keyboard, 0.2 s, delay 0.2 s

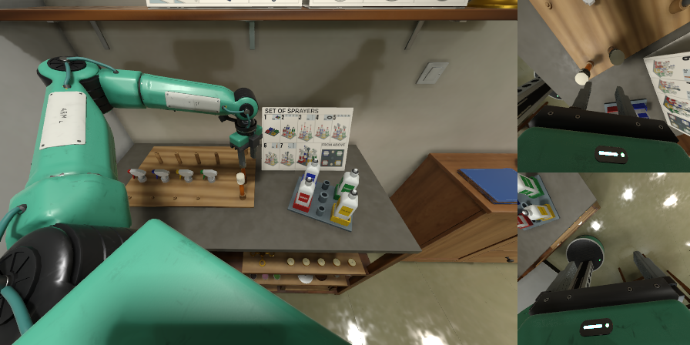R 513 195 88, 0 100 0, 87 0 -49, 110. L -41 427 485, 0 100 0, 67 0 75, 46. Base. Head 29 46. Camera 1488, 0 72 70, 100 0 0

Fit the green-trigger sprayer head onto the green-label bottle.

L> a37 f6 w13 q8
